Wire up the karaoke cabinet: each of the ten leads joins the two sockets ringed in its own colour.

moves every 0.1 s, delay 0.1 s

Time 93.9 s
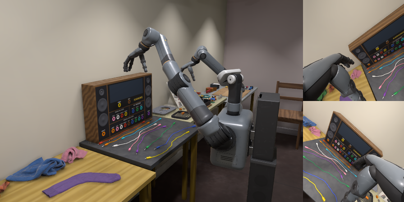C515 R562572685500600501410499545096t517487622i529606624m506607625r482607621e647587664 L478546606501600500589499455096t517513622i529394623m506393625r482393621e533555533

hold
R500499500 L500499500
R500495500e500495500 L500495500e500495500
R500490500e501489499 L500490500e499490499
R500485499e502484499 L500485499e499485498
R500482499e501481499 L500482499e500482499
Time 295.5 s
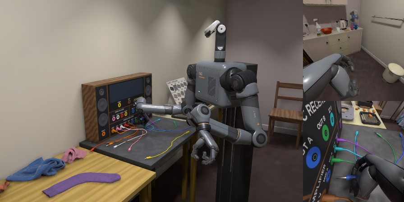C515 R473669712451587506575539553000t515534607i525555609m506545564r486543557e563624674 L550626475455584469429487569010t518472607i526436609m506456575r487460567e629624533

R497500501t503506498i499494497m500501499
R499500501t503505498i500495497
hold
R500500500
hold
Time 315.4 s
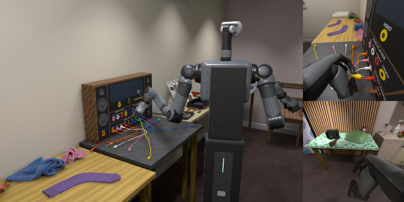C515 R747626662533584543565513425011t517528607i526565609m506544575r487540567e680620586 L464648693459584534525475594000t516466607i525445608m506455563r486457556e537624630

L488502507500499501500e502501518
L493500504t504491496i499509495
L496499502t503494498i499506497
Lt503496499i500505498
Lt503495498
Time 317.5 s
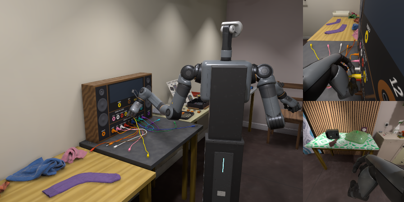C515 R747626662533584543565513425011t517528607i526565609m506544575r487540567e680620586 L454648699454582535524474593001t517467608i525444609m506455563r486457556e536624640

L499498501501500502500t502490496i499509495
L499499501501500501500t503489495i499510494
Lt503488494i499511493
L500499501i499512493
hold
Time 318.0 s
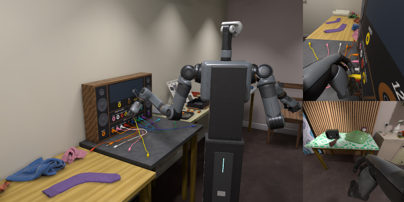C515 R747626662533584543565513425011t517528607i526565609m506544575r487540567e680620586 L453647699452580536524472593000t515466608i525444609m506455563r486457556e537624639

hold
hold
hold
L500500501
hold
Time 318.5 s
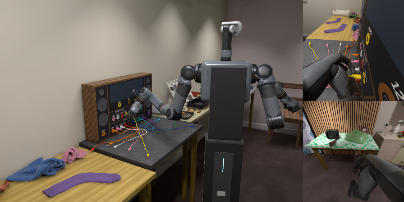C515 R747626662533584543565513425011t517528607i526565609m506544575r487540567e680620586 L454647699452580536524472593000t515466607i525444609m506455563r486457556e537624639

hold
hold
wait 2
L499499503500499501500t505486493i499514491
L499499505501497501500t506479488i499520486r500500501
L498499506501495501500t506478488i498521485
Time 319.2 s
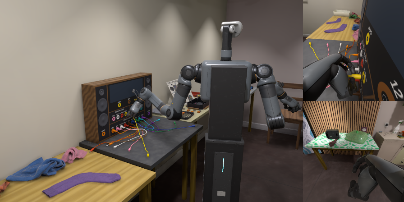C515 R747626662533584543565513425011t517528607i526565609m506544575r487540567e680620586 L453647700451580536523472593000t515466607i525444609m506455563r486457556e537624640

L497500507501495501500t506478487i498521484e502500514
L496500507501495502500i498522484r500500499e505500515
L496500506501495502500e505499515
L495499507501496501500e503498515
L494499507501496501500e502498515
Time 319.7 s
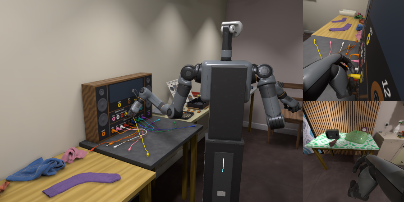C515 R747626662533584544565513425011t517528607i526565609m506544575r487540567e680620586 L452647701446578532514471595000t512464607i525444610m506455563r486457557e538624646

L493499507501497501500e502498514
L493500508501498501500e501498512
L493501508e499498509
R499500501 L494500508
L493500508
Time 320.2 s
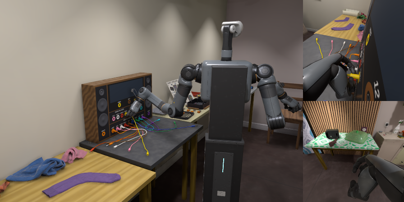C515 R748626662533584544565513425011t517528607i526565609m506544575r487540567e680620586 L451647702444577529509470595000t511462606i525444610m506455563r486457556e540623652

hold
hold
R498499502
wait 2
L497500504t510481490i498523483
L500499500t509487493i499517488m500501502r500501502
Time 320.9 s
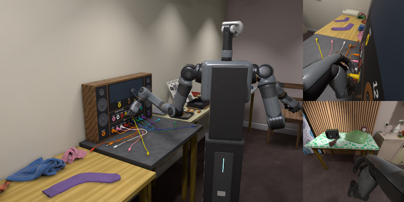C515 R748627661533584544565513425011t517528607i526565609m506544575r487540567e680620586 L451647702444577529509471595000t511462605i525443610m506455563r486457556e540623652

L501499499t505499499i500503495m500500506r500501505
Lt505508501i501493498m500501510r500503507
R501501501 L500497499t506510502i501491499m500500510r500502508
L501495499t505510502i501492500m500500508r500501507
L503493497t502504501i500496501m500499505r500500504
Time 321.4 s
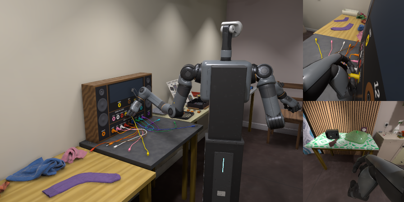C515 R747626662533584543565513425011t517528607i526565609m506544575r487540567e680620586 L451646702444577530510470595005t516468607i525438608m506457572r487460564e540624651

R499499500 L506490495i500500501m500500501r500499501
L512487491499503500500i500501500m500500499
L518485488499507500500
L521486485498511499500m500500499
L522489484496515499500
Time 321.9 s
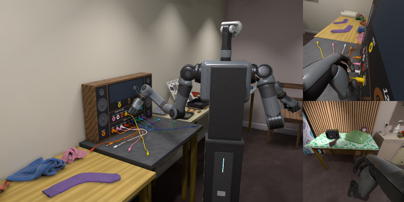C515 R747626662533584543565513425011t517528607i526565609m506544575r487540567e680620586 L456640698445577532515471595011t518473608i526435609m506456576r487460567e544625647

L522492486495517500500e511504465
L522494489495518501500
L524495494494518502500
L526496501494517502500
R501500499 L526498508494517502500
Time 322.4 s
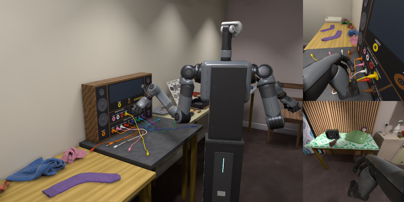C515 R747626662533584543565513425011t517528607i526565609m506544575r487540567e680620586 L469635692456580541544480587010t518472608i526435609m506456575r487459567e551627630

L524499512494517503500e502497481
L522500514495517503500e489495478
R499500500 L520500516496518502500e477492476
L519501517497518501500e470490478
L518502518497518500500e470489483
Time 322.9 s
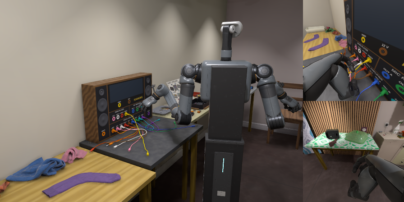C515 R747626662533584543565513425011t517528607i526565609m506544575r487540567e680620586 L483634699467583545572491569010t518472608i526435609m506456575r487459567e548624618

L518502520498518499500e478491489
L518502521499518498500e487494495
L517503521499519497500
L516503521498519497500e497500502
L514504521498518496500e498501505
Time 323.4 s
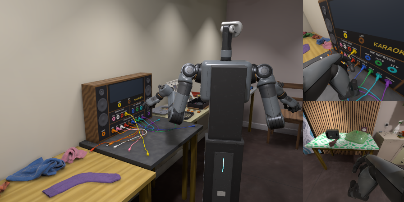C515 R747626662533584543565513425011t517528607i526565609m506544575r487540567e680620586 L493636711485585550591492541010t518472608i526435609m506456575r487459567e537620613

R500500501 L512506522498518496500
L510509523498518497500
L508511522498518498500
L505513521498518499500
L501516521498518500500
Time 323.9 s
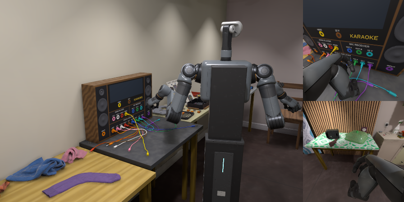C515 R747626662533584543565513425011t517528607i526565609m506544575r487540567e680620586 L500640723508588547599487508010t518472608i526435609m506456575r487459567e533620616

L497518520499518501500e482493504
L494518517499517501500
L493515512499511501500
L495511508500504501500
L498506505
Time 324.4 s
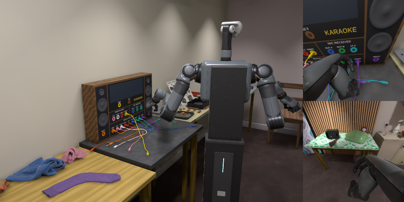C515 R747626662533584543565513425011t517528607i526565609m506544575r487540567e680620586 L499649732520589540597488479010t518472608i526435609m506456575r487459567e525617619

L499502502
R500500499 L500500501500501500500
hold
hold
hold
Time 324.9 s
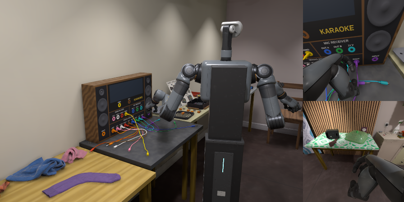C515 R747626662533584543565513425011t517528607i526565609m506544575r487540567e680620586 L498651734521589540596488476010t518472608i526435609m506456575r487459567e525617620

L500501500
R501505500e501505500 L500505500e500505499
R500513500e501513500 L500513500e500513499
R500520500e500519500 L500520500e500519499
R500524500e498520499 L500524500e501521499
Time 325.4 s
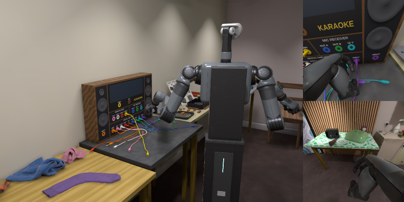C515 R747629662533584543565513425011t517528607i526565609m506544575r487540567e680623586 L498654734521589540596488476010t518472608i526435609m506456575r487459567e525620620

R500524500e498520499 L500524500e501521499
R500521500e499520500 L500521500e500520499
R500520500e500520501 L500519499e500520499
R500515501e502520502 L500515499e499519499
R500508501e503515502 L500508500e499514500
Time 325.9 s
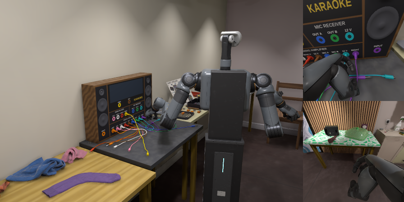C515 R747643662533584543565513425011t517528607i526565609m506544575r487540567e679634586 L498668734521589540596488476010t518472608i526435609m506456575r487459567e525631620

R500501500 Le499505500
hold
hold
hold
R500501500 L502502505
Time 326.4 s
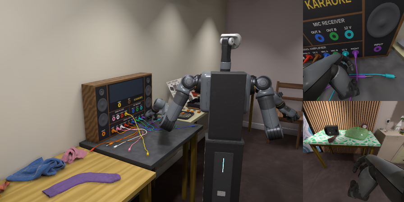C515 R747644662533584543565513425011t517528607i526565609m506544575r487540567e680638586 L498669734521589540596488476010t518472608i526435609m506456575r487459567e525634620

L505503510500501500500
L507504514500502500500
L507505514500503500500
L504507512501503500500
R500500499 L502509509501502500500
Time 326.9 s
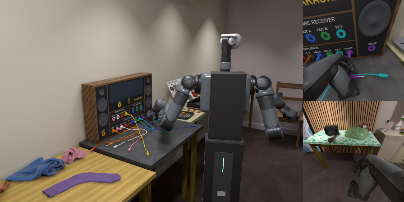C515 R747644662533584543565513425011t517528607i526565609m506544575r487540567e680638586 L501671740522589539596488473010t518472608i526435609m506456575r487459567e525636625

R500500500 L499512506500502500500
L498515502500503500500
L499513497500503500500
L500511491500502500500
L500510488500502499500i500501500e498497486
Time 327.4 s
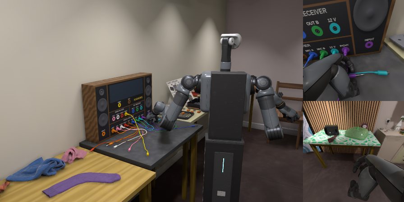C515 R747644662533584543565513425011t517528607i526565609m506544575r487540567e680638586 L501676741523589539594489468011t518472608i526435609m506456575r487459567e525636626

L500508487500502499500m500500499
L500507490
L500508494499500499500
L500507497i500502500m500501500
Lt500498500i500501500
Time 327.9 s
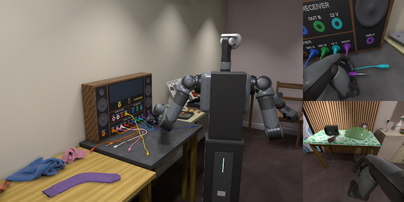C515 R747644662533584543565513425011t517528607i526565609m506544575r487540567e680638586 L501679738524589538593490465011t518472608i526434609m506456575r487460567e525635621

Lt500496500
hold
Lt500497500
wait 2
Lt500503499i500502499
Lt500500498i500504498m500500498r500500498
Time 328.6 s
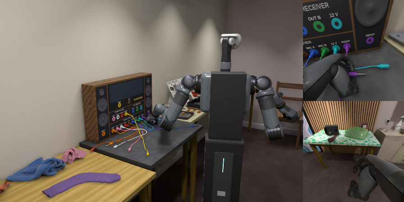C515 R747644662533584543565513425011t517528607i526565609m506544575r487540567e680638586 L501679738524589538593490465006t518468608i526435609m506456575r487460567e524635621

Lt500497498i499507498m500500497r500500497
Li499507498m500500497r500500497
Lt500496499m500500497r500500497
Li499504499m500500497r500500497
R500500499 L501505498500499498500m500500497r500500497
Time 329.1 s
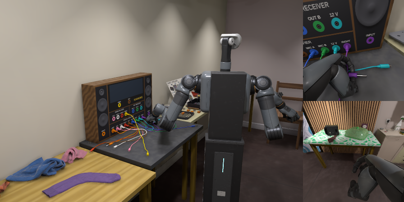C515 R747644662533584543565513425011t517528607i526565609m506544575r487540567e680638586 L501679738524589538593490465002t518466606i525440608m506456572r487459564e524635621

Lt501497500i500504499m500500497r500500497
Lm500500497
Lt501496499i500505498m500500497r500500497
Lm500500497
L502504499t500494498i499506498m500500497r500499497
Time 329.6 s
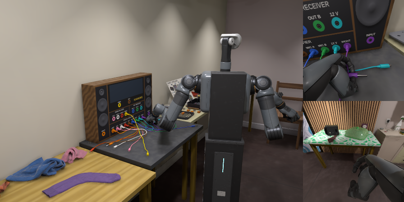C515 R747644662533584543565513425011t517528607i526565609m506544575r487540567e680638586 L501679738524589538593490465001t518465607i525440608m506456568r487459561e524635621

L504499502t501491496i499509496
L507495505t501490496i499510496m500499498r500499498
L508492507500495498500
L508489507500490498500t501492497i499508497r500499499
L507489507499486497500t502495498i500505498
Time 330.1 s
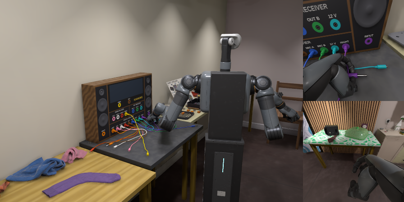C515 R747644662533584543565513425011t517528607i526565609m506544575r487540567e680638586 L503677740525589538594488468000t517465607i525442608m506455564r486458557e526636623

R500500500 L507491506498484496500t502495498i500504498
L506492506498483495500i500505498e512507520
L506492506499482495500t501494498e512506521
R500500501 L506491505499482494500t501493497i499506497
L506491505499482493500i500507497
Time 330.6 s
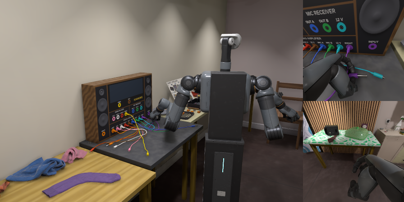C515 R747644662533584543565513425011t517528607i526565609m506544575r487540567e680638586 L507672743519588543598480498000t517465607i525442609m506455563r486457556e533640633

R500500500 L506492506499482493500t502491496i499508496
L507493507499483493500
L507492507500483493500i499508496
L507492507501482494500t502490495i499509495
L508492506501482494500t503490496e513500520
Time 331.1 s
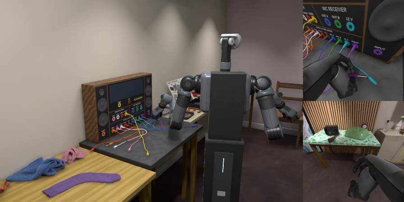C515 R747644662533584543565513425011t517528607i526565609m506544575r487540567e680638586 L510668746516586548591468527000t516465607i525442609m506455563r486457556e541642646

L507492506501482494500e505498518
L507493507502482495500e500496516
L506492508502483496500t502492496i499508496e505497517
L506493508502483497500t502495498i500505498e511497519
L506494509501482498500e513496520
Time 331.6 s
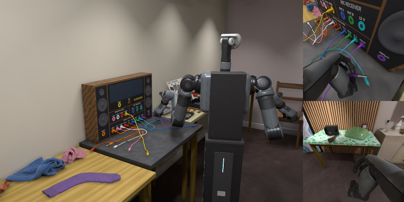C515 R747644662533584543565513425011t517528607i526565609m506544575r487540567e680638586 L514663751506583555570457557000t516464607i525442609m506455563r486457556e546641656

L504496510501482499500e511494521
L501498511501482499500e511494521
L498501511501482500500e514493522
L496503510500483500500e512492521
L494505509500483501500
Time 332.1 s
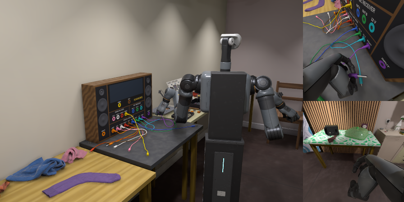C515 R747644662533584543565513425011t517528607i526565609m506544575r487540567e680638586 L515662756488582556546454576000t516465608i525442609m506455563r486457556e552638668

L493506508500482501500
L493507507500482501500
L492507506500482500500
L491505507501482500500e514486523
L490504507501482500500e531479528
